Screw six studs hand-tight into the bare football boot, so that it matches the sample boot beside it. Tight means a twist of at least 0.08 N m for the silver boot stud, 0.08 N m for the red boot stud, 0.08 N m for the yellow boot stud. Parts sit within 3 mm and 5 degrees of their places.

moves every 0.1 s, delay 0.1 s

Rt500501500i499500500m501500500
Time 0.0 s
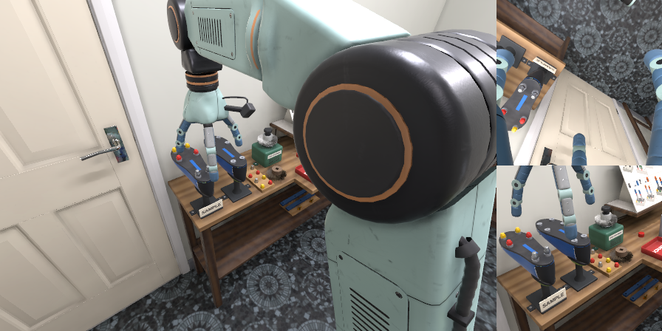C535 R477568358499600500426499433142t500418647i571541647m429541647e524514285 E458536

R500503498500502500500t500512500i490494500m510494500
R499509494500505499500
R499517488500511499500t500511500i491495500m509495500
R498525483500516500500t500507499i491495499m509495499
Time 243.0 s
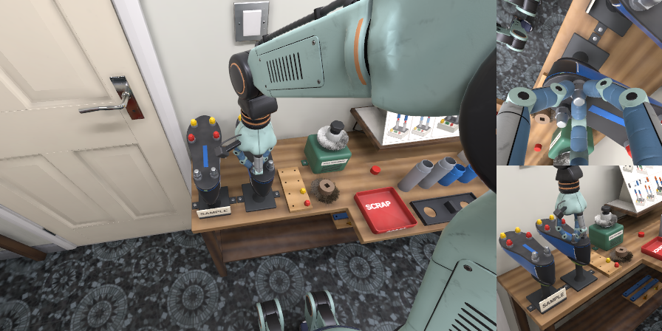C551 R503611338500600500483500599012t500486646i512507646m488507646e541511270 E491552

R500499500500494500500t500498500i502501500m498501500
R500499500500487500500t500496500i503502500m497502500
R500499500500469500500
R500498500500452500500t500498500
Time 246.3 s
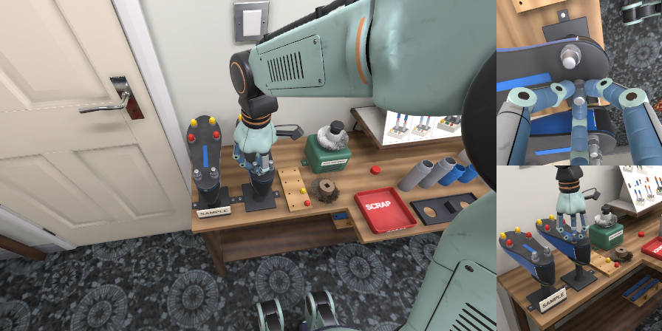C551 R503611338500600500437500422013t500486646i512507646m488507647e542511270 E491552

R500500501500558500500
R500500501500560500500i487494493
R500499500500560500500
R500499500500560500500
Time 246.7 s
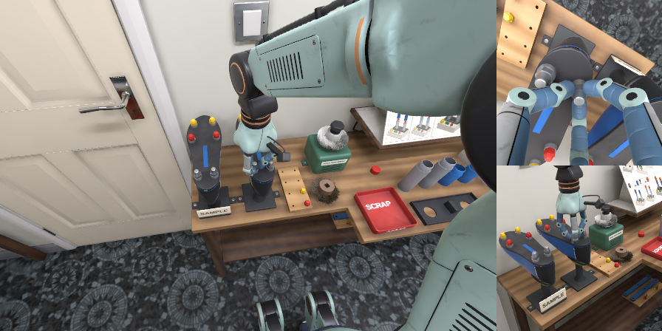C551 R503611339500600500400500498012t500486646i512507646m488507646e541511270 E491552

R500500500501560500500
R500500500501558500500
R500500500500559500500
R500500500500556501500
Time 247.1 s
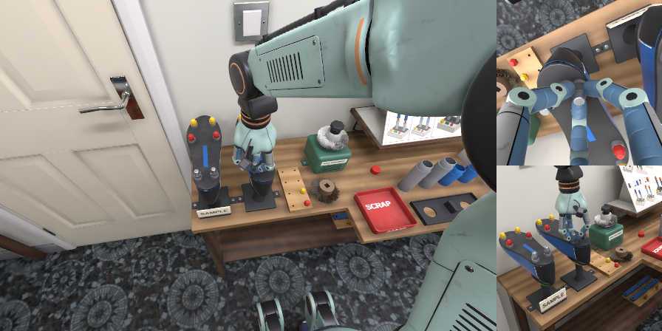C551 R503611338500600500435500576012t500486646i512507646m488507647e541511270 E491552

R500500500501536500500
R500499500500513500500
Rt500508496i489495494m512493494
Rt500506497i491496495m510494495
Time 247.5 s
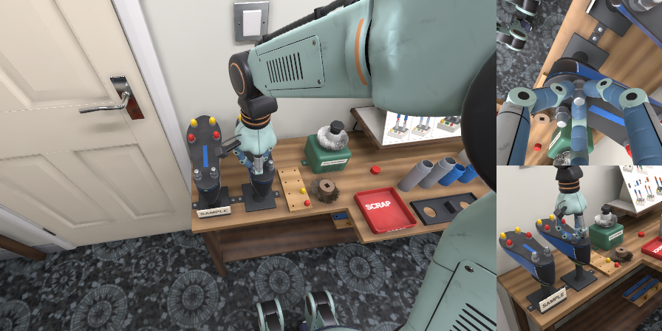C551 R503611338500600500484500599012t500486646i512507646m488507647e541511270 E491552

Rt500505498i493497497m507496496
R500500500500499500500t500502499i497499499m503498499
R500500500500497500500t500499500i501500500m499500500
R500500500500494500500t500497500i503501500m497502500
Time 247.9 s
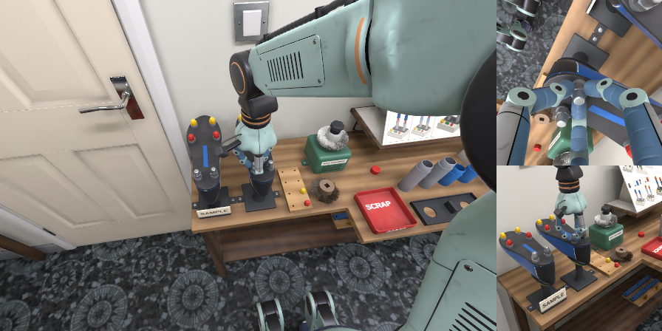C551 R503611338500600500482500598014t500485646i513507647m487507647e541511270 E491552

R500500500500487500500t500496500i503502500
R500499500500469500500
R500498500500452500500t500499500m497502500
R500498500500445500500t500499500i501501500
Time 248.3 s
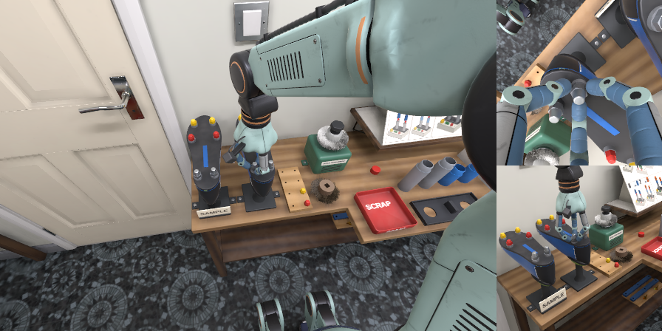C551 R503610338500600500450500587021t500481646i516509647m485509647e541511270 E491552

R500499500500442500500i501501500
R500500500500442500500
R500501500500442499500
R500501500499442499500
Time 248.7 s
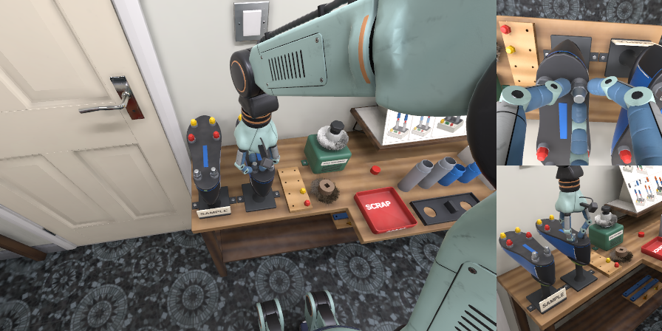C551 R503610339500600500402499519023t500481646i517510647m483510647e542511269 E491552

R500500500499443500500
R500500500500441500500
R500500500500441500500
R500500500500442500500
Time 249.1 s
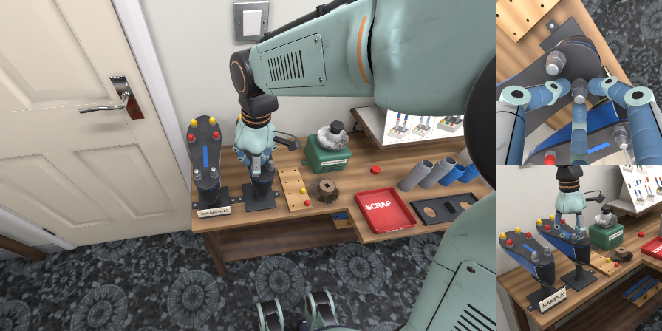C551 R503610338500600500422500437024t500481646i517510647m482510647e542511270 E491552

R500500500500443500500
R500501500500442500500
R500502500500445500500
R500501500500465500500
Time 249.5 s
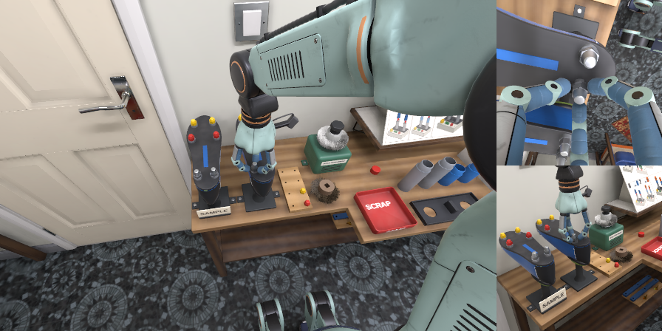C551 R503611339500600500496500400024t500481646i517510647m482510647e542511270 E491552

hold
R500500500
hold
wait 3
R500501500
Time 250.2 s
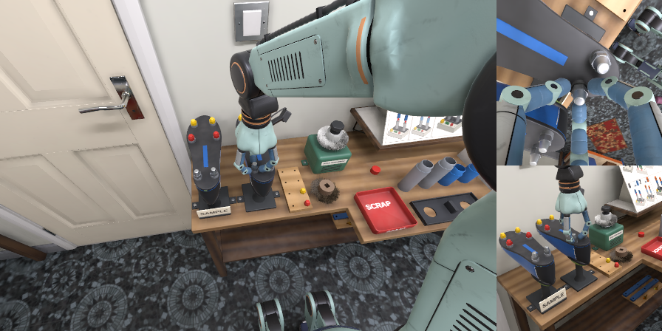C551 R503611339500600500516500401024t500481646i517510647m482510647e542511270 E491552

hold
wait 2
Rt500504501i496497500m505497500
hold
Rt500505500i496497500m505497500
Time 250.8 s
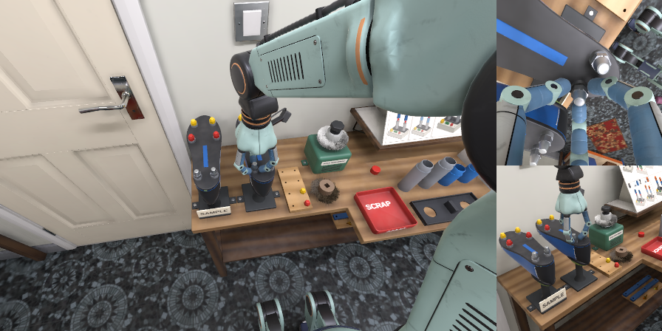C551 R503611339500600500516500401023t500481646i516510647m483510647e542511270 E491552

R500500500500501500500t500506500i495497500m505497500
R500500500500503500500t500506499i499500499m501499499
R500500500500508500500t500503498i496498497m505497497
R500500500500527500500t500507496i490495494m510494494
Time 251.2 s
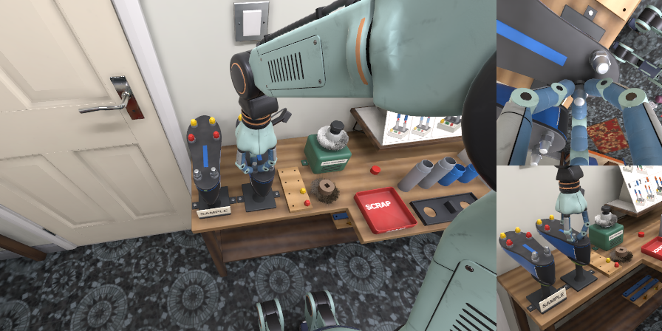C551 R503611339500600500514500401014t500486648i513507648m487508648e542511270 E491552

R501500500500547500500t500510494i485492492m515491491
R501500500500556500500t500511494i485492492
R500500500500558500500
R500499500500559500500t500510495
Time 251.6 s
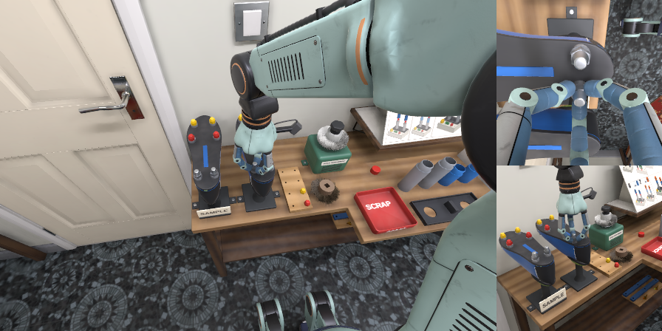C551 R503611339500600500456500410012t500487646i512507646m488507647e542511270 E491552

R500499500500560500500
R500499500500559500500
R500499500500559500500
R500499500500559500500
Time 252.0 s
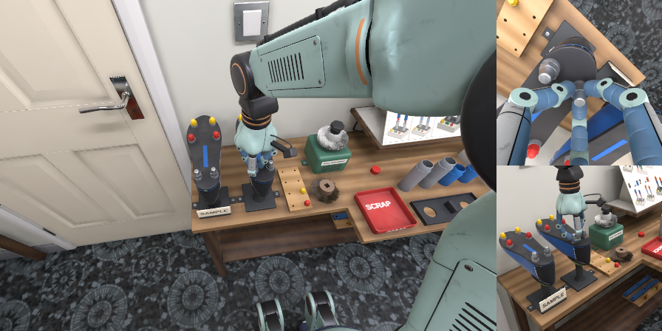C551 R503611338500600500403500477012t500487646i512507646m488507647e541511270 E491552

R500499500501559500500
R500499501501559500500
R500499501500559500500
R500499501500558500500
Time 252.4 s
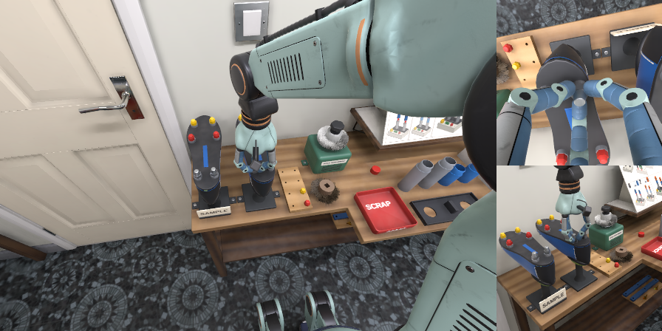C551 R503611338500600500421500561012t500486646i513507646m488507646e542511270 E491552

R500499500500555500500
R500499500500536500500
hold
hold
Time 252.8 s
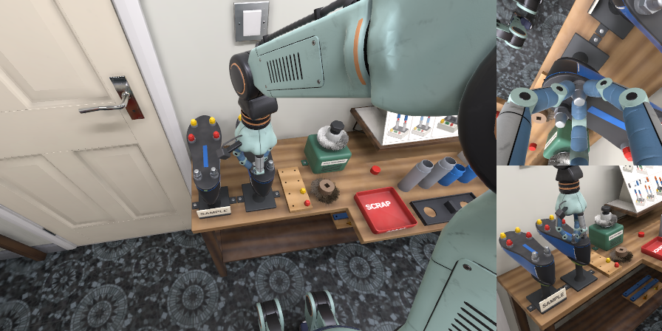C551 R503611338500600500482501598012t500486646i513506646m488507646e541511270 E491552

hold
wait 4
Rt500505498i493497497m507496497
R500498501501498500500t500499500i499500500m501500500
R500498501501494500500t500498500i502501500m498501500
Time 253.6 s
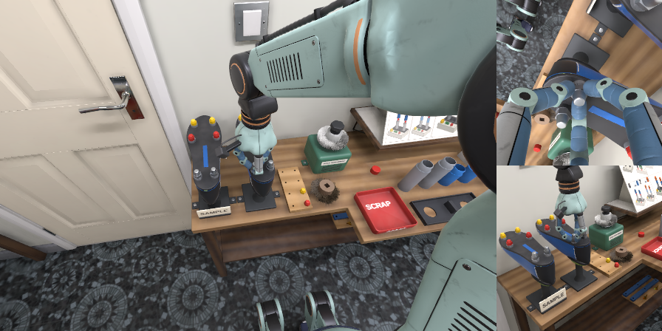C551 R503611338500600500483500599012t500486646i513507646m488507647e541511270 E491552

R500499500500487500500t500496500i504502500m497502500
R500499500499469500500t500497499m497502499
R500498500499452500500
R500498500500444500500i501501500m498502500
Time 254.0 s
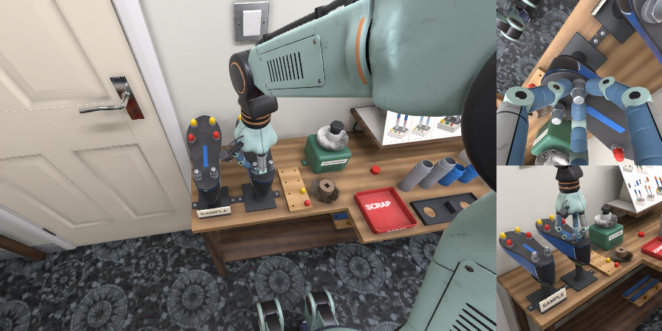C551 R503611339500600500460500591019t500482647i516508646m485508647e541511270 E491552

R500499500500443500500t500499500
R500500500500442500500i500501500
R500501500499442500500
R500500500499443499500
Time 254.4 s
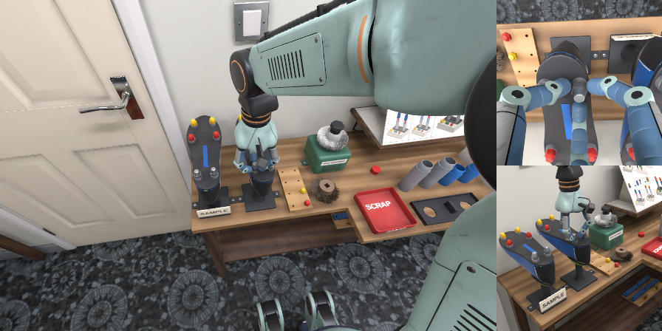C551 R503610339500600500404499529023t500480646i517509647m484510647e542511270 E491552

R500500500500443499500
R500500499500443500500
R500500499500442500500
R500500500500442500500
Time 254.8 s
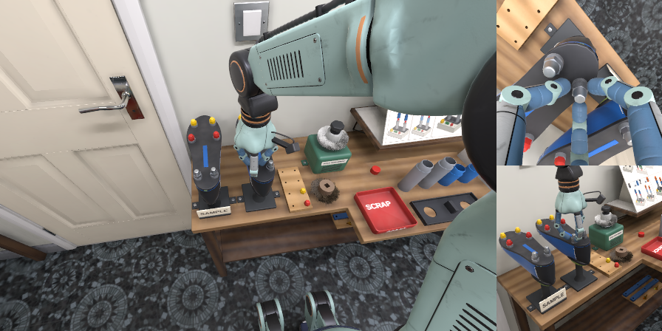C551 R503610339500600500415500447023t500480646i517509647m483510647e542511270 E491552

R500500500500442500500
R501501500499442500500
R501502500499446500500
R500502501500466500500
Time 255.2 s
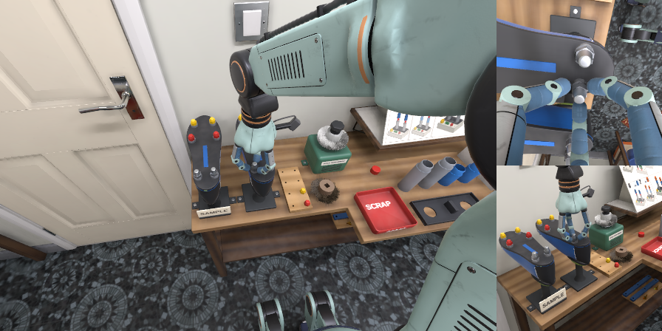C551 R503610339500600500487500401023t500480646i517510647m483510647e542511270 E491552

hold
R500500500500498500500
hold
hold
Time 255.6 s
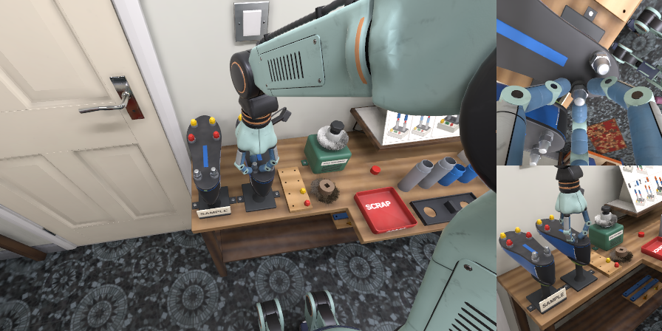C551 R503611339500600500517500401023t500480646i517510647m483510647e541511270 E491552

hold
hold
R499501499
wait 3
Rt500504500i496498500m504497500
hold
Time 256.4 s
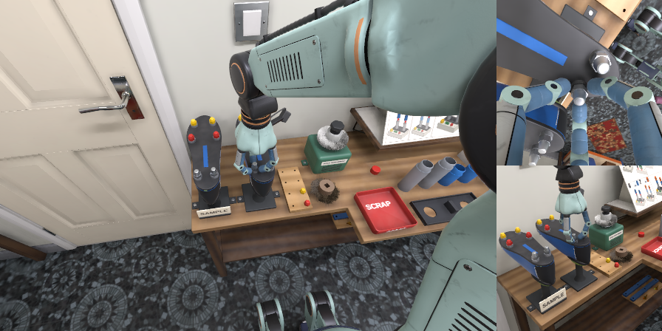C551 R503611338500600500517500401023t500480646i517510647m483510647e541511270 E491552

R500500500500501500500t500504500i496498500m504497500
Rt500504500i495497500m505497500
R500500500500502500500t500504500i499500500m501500500
R500500500500508500500t500502499i497498498m504498498
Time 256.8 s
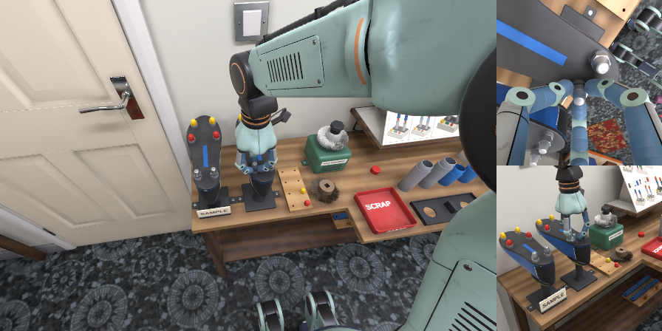C551 R503611338500600500516500401015t500484647i513508647m487508647e541511270 E491552

R500500500501528500500t500505497i491495495m509495495
R501501500501548500500t500509495i486492492m514491492
R501500500500557500500t500510495i485492492m514491492
R500500501500559500500i486493492
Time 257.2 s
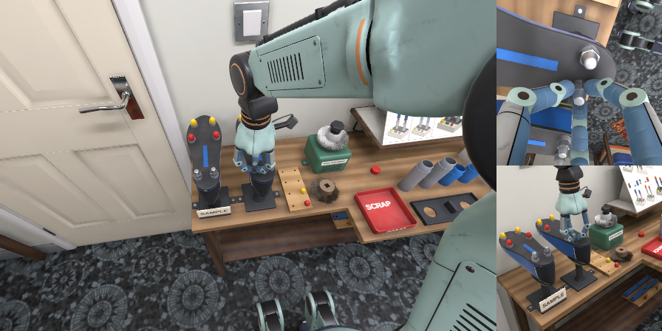C551 R503611338500600500477500403013t500485646i513507647m488507647e542511270 E491552

R500500501500560500500
R500499500500559500500
R500500500500560500500
R500500500501560500500
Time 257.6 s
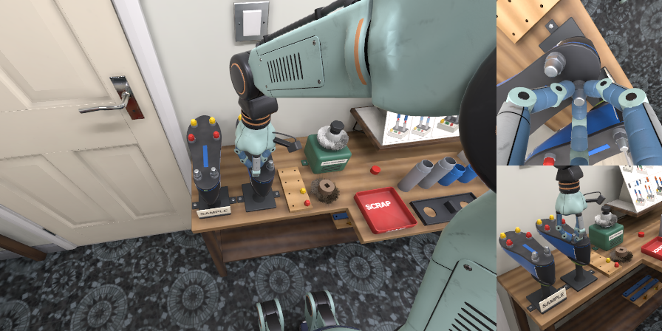C551 R503611338500600500410500455012t500486646i512507646m488507647e541511270 E491552

R500499500501558500500
R500500500500560500500
R501500501500560500500
R501499500500560500500
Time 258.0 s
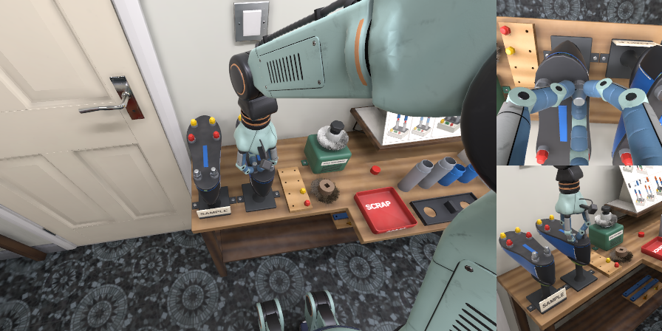C551 R503611338500600500409500541012t500486646i512507646m488507647e541511270 E491552

R500499500501559500500
R500500500501556500500
R500500500500534501500
R500499500500512501500
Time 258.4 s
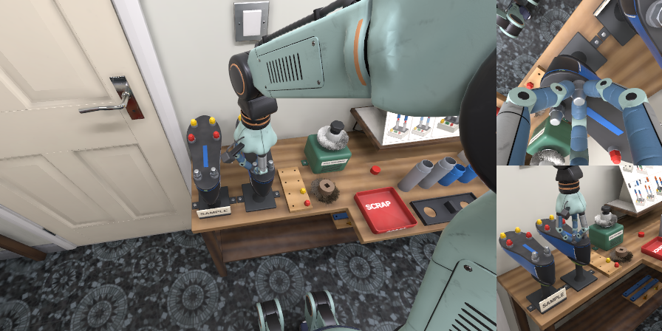C551 R503611338500600500473500596012t500486646i512507646m488507647e541511270 E491552

R500499500500502500500
hold
Rt500507496i490495494m510494494
R500500500500499500500t500502499i496498498m503498498
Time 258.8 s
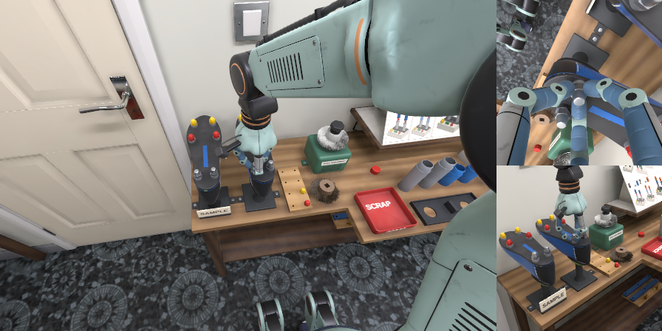C551 R503611338500600500483500599012t500486646i512507646m488507647e541511270 E491552

R500500500500497500500t500499500i501501500m499501500
R500499500500494500500t500497500i503502500m497502500
R500499500500488500500t500496500i504502500m497502500
R500499500500471500500
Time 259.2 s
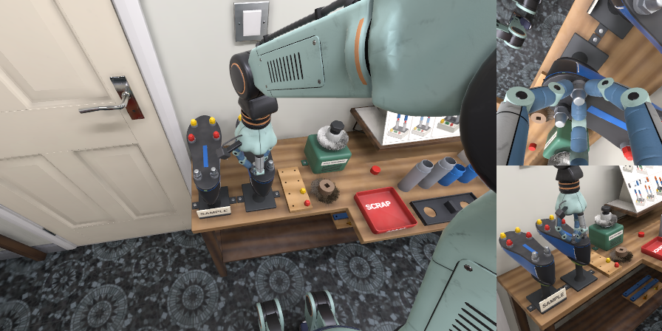C551 R503611339500600500476500597017t500483646i514508646m486508647e541511270 E491552

R500498500500455500500t500499500m497502500
R500498500500448500500t500499500i501501500
R500499500500448500500
R500500500499448499500
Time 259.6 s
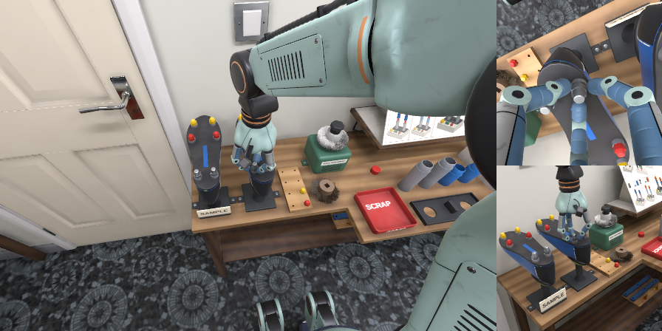C551 R503610339499600500422499563023t500481646i517509646m483510647e542511270 E491552

R500500500499447499500
R500500500500446500500
R501501500500447500500
R500502500500448500500
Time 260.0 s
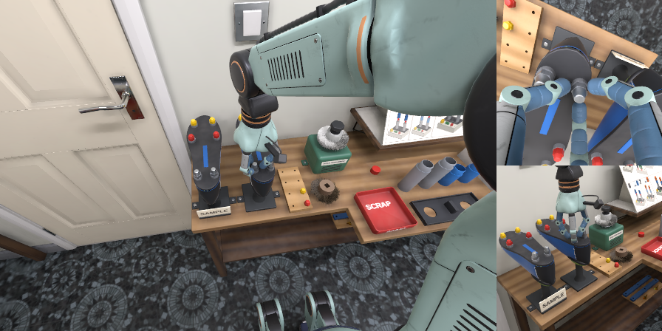C551 R503610339500600500401500488024t500480646i517510646m483510647e542511270 E491552

R500502500500452500500
R500501500500469500500
hold
R500501500500498500500
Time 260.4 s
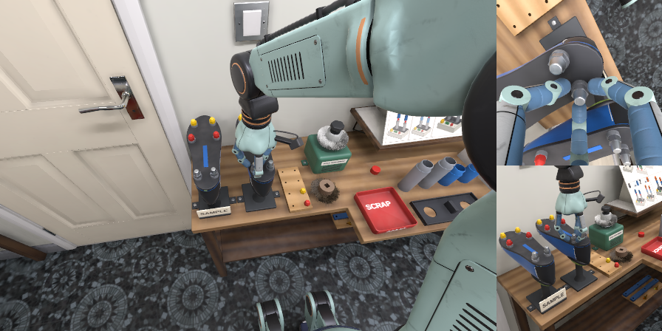C551 R503611339500600500423500437024t500480646i517510646m483510647e542511270 E491552

hold
R500500500
Rt500504500i496498500m505497500
hold
Ri496498500
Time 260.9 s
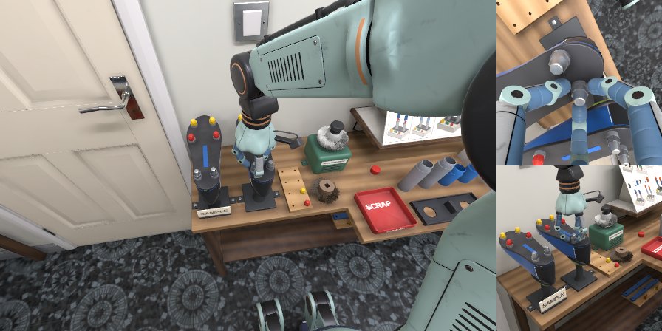C551 R503611339500600500423500436023t500481646i516510646m483510647e541511270 E491552

R500500500500501500500t500504501i496497500m505497500
Rt500504501i500499500m501500500
R500500500500502500500t500502500
R500500500500508500500t500503497i494497496m507496496
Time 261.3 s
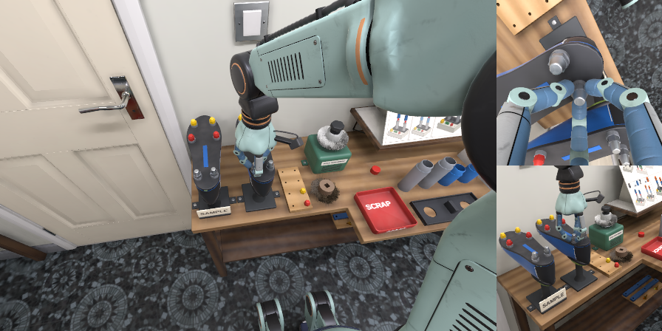C551 R503611339500600500423500437015t500485647i514508647m487508648e542511270 E491552

R500500500500526500500t500507495i488494493m512492493
R500500500500544500500t500510494i484492491m515490490
R500500500500552500500i485492492m514491491
R500500500500555500500i486493493m514492492
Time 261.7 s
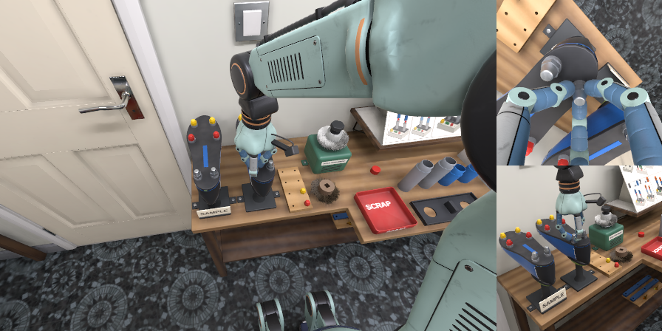C551 R503611339500600500405500469013t500486646i513507646m488507646e542511270 E491552

R500499500500555500500
R500499500500554500500
R500499500501555500500
R500499500501555500500
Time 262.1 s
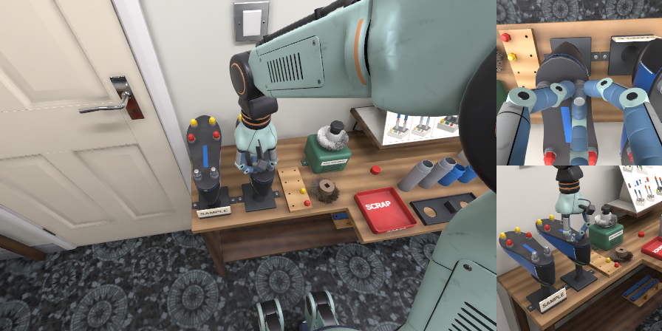C551 R503611338500600500412500548012t500486646i513507646m488507646e541511270 E491552

R500499500500555500500
R500499500500551500500
R500499500500532500500
hold
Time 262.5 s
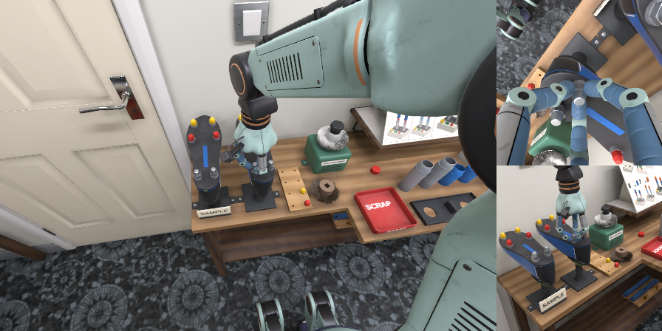C551 R503611338500600500474500596012t500486646i512507646m488507646e541511270 E491552

hold
hold
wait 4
Rt500505498i493497497m507496497
R500499500500498500500t500499500i499500500m501500500
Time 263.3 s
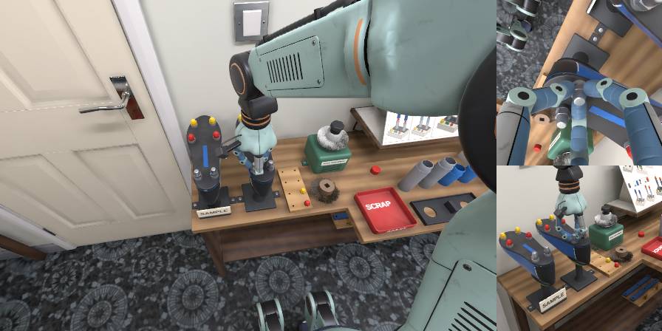C551 R503611338500600500483500599012t500486646i512507646m488507646e541511270 E491552

R500499500500494500500t500498500i502501500m498501500
R500499500500487500500t500496500i503502500m497502500
R500498500500469500500
R500497500500452500500
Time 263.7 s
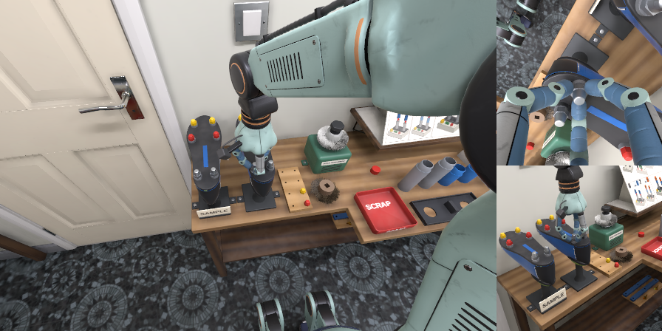C551 R503611338500600500473500596017t500483646i514508647m486508647e541511270 E491552

R500498500500444500500i502501500m498501500
R500500500500443500500t500499500
R500501500499443500500
R500500500499442499500m499501500
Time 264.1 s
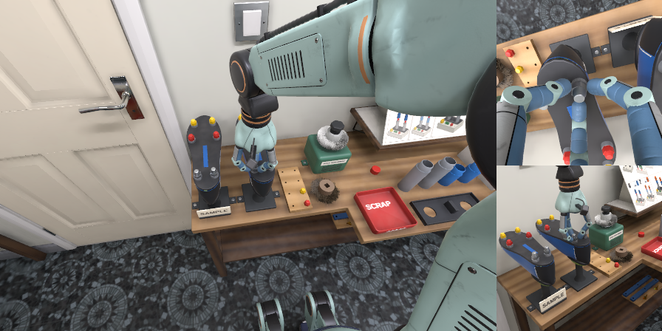C551 R503610339500600500413499549022t500481646i516509646m484509647e542511269 E491552

R500500500500441499500
R500500500500443500500
R500501500500442500500
R500502500500446500500
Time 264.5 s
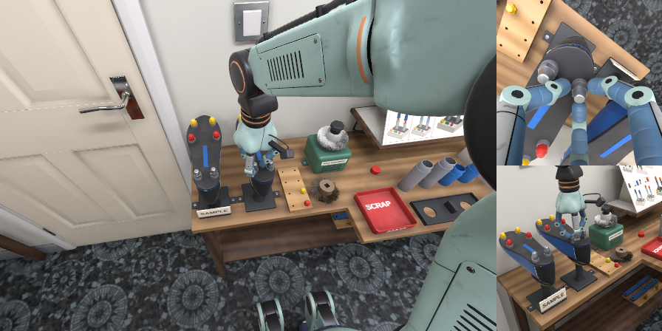C551 R503610339500600500406500466023t500481646i517510646m483510647e542511270 E491552

R500502500500467500500
R500501500500488500500
hold
hold
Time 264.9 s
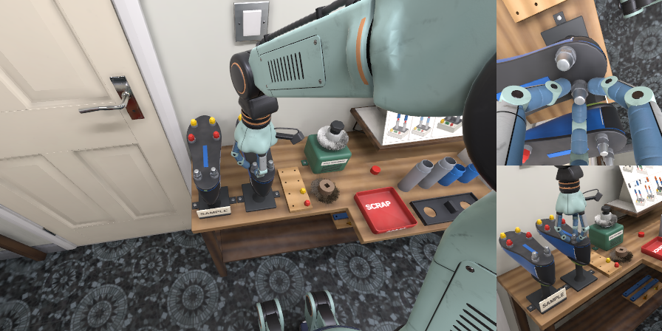C551 R503611339500600500435500424023t500481646i517510646m483510647e542511270 E491552

hold
hold
hold
R500501500
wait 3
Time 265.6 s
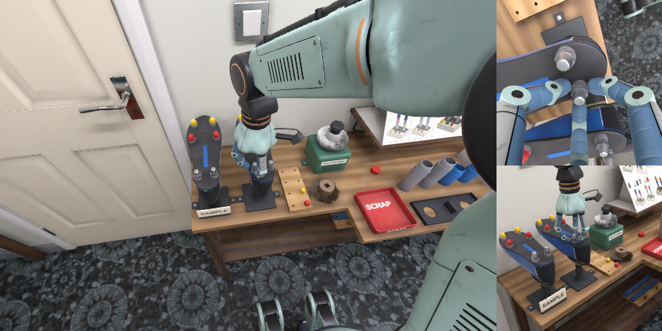C551 R503611339500600500435500424023t500481646i517510646m483510647e541511270 E491552

Rt500504501i496498500m505497500
hold
Rt500504500i496498500
Rt500506500i496498500m505497500
Rt500506500i499500500m501499500
Rt500503498i496498498m505497497
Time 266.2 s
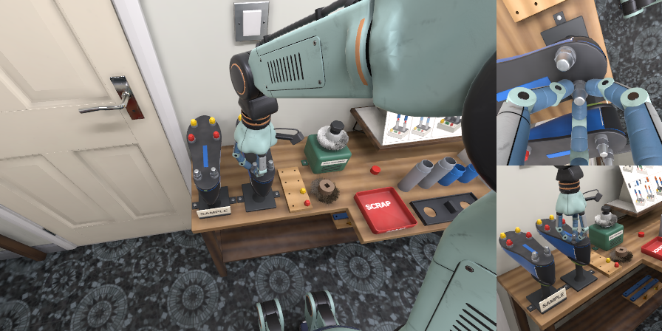C551 R503611339500600500435500424015t500485647i514508647m487508647e541511270 E491552

Rt500509494i487493492m513492491
R500500500500504500500t500515491i480488487m521488486
R500500500500522500500t500517491i479487486m522487485
R500499500500540500500t500516491m521488486
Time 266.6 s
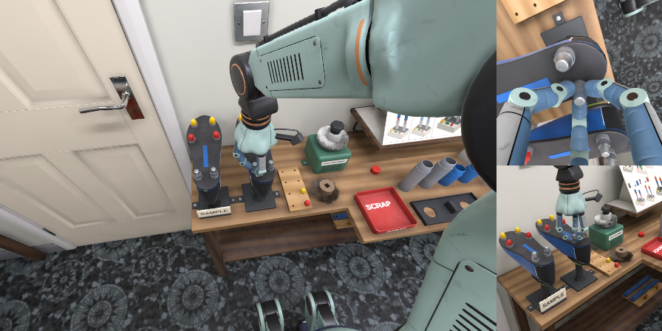C551 R503611339500600500430500428012t500487646i512507646m489507646e542511270 E491552

R500499500500549500500i479489487
R500499500500550500500
R500499500500550500500
R500499500500551500500
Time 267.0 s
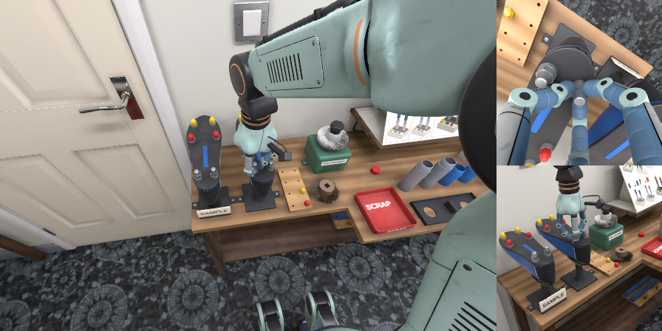C551 R503611339500600500400500491011t500487646i513507646m489507646e541511270 E491552

R500499500501550500500
R500499500501550500500
R500499500500550501500
R500499500500547501500i477492487m518485487
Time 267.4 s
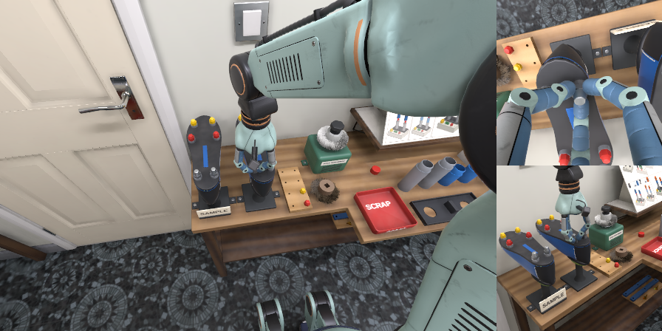C551 R503611339500600500421500561011t500487646i514505646m491509646e541511270 E491552

R499499499500531500500
Ri474495486m514483488
hold
Ri474497486m513481488
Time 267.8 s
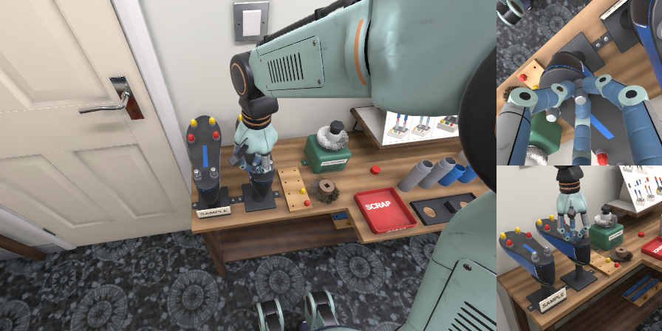C551 R503611339500600500448500586012t500487646i515503646m492510646e541511270 E491552

Rt500512494i481494490m512489491
Rt500504498i493499497m504495497
Rt500499500i501500500m499501500
Rt500497500i502502500m497501500
Rt500495500i504503500m496502500
Rt500491500i507507500m489503500
Rt500491500i505507500m488502500
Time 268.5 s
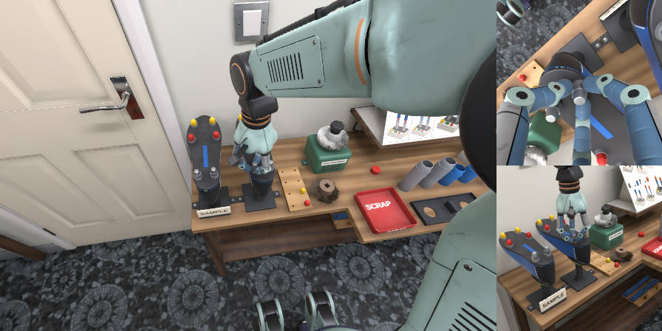C551 R503611338500600500448500586018t500483647i517504646m489512646e541511270 E491552

Rt500495500i502505500m491501500
Ri500503500m496499500
hold
hold
